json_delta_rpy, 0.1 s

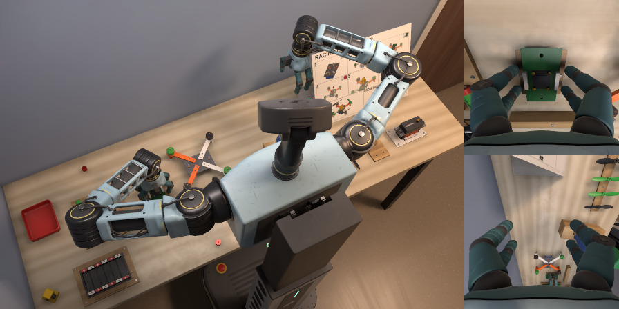R 423 -281 270, 0 0 -100, -100 1 0, 85, tips 19 -51 131, 19 50 131, -19 51 131, -19 -50 131. L 350 280 25, 0 0 -100, -2 -100 0, 68, tips 19 42 131, 19 -42 131, -19 -42 131, -19 41 131. Base. Camera -325 367 1477, 42 -24 -88, -45 -89 3

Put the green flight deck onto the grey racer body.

{"left": {"grip": 0.51}}
